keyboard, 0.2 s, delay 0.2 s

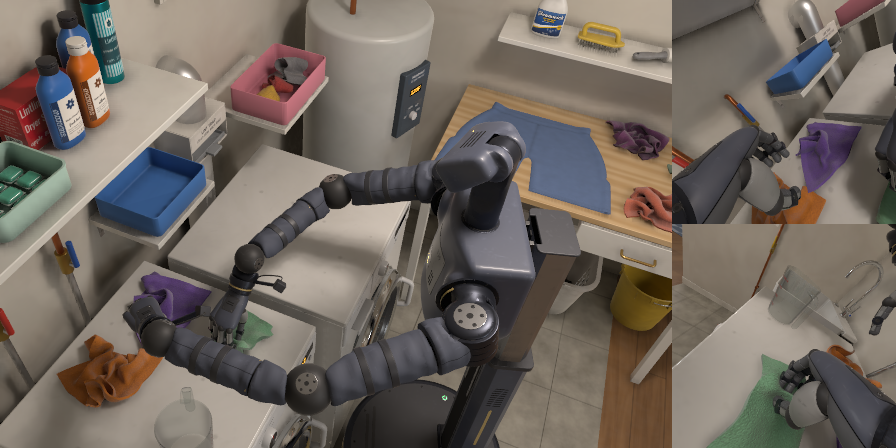R -180 1329 886, 3 100 -9, -49 -6 -87, 9, tips 16 37 122, 21 61 125, 4 62 125, -13 59 122, -28 61 109. L -350 1191 833, -9 96 27, 56 28 -78, 44, tips 15 -17 124, 21 -76 126, 4 -76 126, -13 -76 122, -28 -78 110. Base. Camera 2224, 4 71 70, 100 -6 0

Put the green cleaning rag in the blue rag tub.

R> r11 x9 L> x1
